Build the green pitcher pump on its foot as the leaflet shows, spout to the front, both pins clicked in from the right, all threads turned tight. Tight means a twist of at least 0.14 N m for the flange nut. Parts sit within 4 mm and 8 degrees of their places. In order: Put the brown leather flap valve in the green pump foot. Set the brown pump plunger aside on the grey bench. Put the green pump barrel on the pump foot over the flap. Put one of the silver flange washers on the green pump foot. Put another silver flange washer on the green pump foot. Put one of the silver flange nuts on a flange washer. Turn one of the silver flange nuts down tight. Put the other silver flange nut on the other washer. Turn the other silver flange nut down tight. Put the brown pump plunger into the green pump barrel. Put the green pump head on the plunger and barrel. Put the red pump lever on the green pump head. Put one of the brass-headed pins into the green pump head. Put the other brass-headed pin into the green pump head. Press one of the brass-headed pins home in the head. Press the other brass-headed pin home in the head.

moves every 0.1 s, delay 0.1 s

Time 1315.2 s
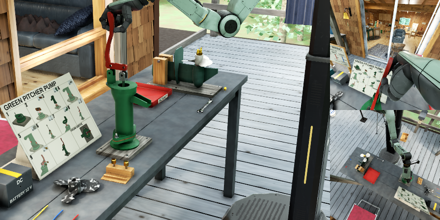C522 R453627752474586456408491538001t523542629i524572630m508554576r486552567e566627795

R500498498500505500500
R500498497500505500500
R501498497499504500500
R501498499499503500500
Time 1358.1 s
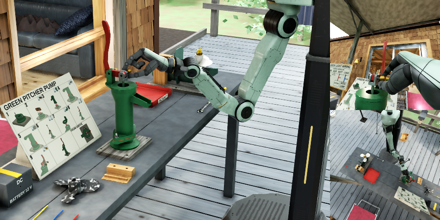C522 R468663748419541458446420526006t521537648i522570650m508554576r487551567e587722797

hold
hold
Rm500500501r500500501
Ri500502500m500500502r500499503
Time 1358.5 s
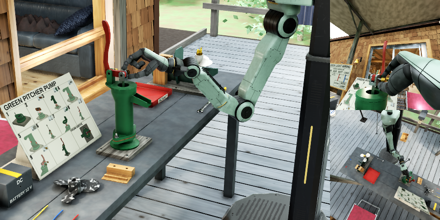C522 R468663748419541458446420526011t521533648i521574650m508554576r487551567e587722797

Rt500501500i500503500m500501504r500498505
Rt499501500m500501504r500498505
Rm500500502
Rm500500502r500500502
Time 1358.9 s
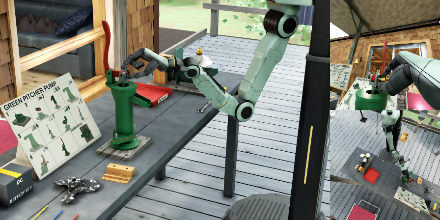C522 R468663748419541458446420526013t521534648i521577650m508555580r487549572e587722797

Rm500499502
hold
hold
Rm500499501
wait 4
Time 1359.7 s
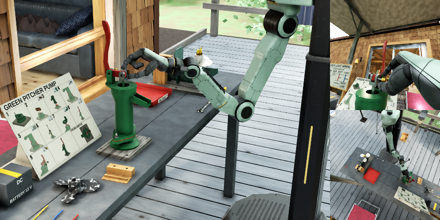C522 R468663748419541458446420526012t520534648i521577650m508553583r487549574e587722797

R501500503t500499500i500501500m500500501
R506501514t500496500i499505500m500500503r500499503
R510501522501499500500t499492500i498508500m500499504r500499504
R510493509507498499500t499490500i498510500m500499504r500499504
R507484492513497498500t499489500i499511500m499500503r500500503
